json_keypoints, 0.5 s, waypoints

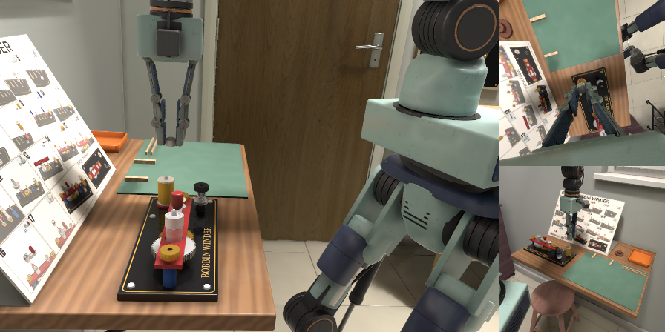R 479 -149 938, 0 0 -100, -91 40 0, 17. Base. Camera 689 492 1137, -46 -81 -35, -88 47 7
{"arm": {"points": [479.5, -149.2, 1057.5, 496.4, -156.8, 937.5, 462.6, -141.9, 937.5]}, "base": [0.0, 0.0, 0.000]}

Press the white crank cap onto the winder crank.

{"arm": {"points": [525.4, 1.2, 1062.8, 538.4, -4.3, 942.8, 511.9, 7.4, 942.8]}, "base": [0.0, 0.2, 0.000]}
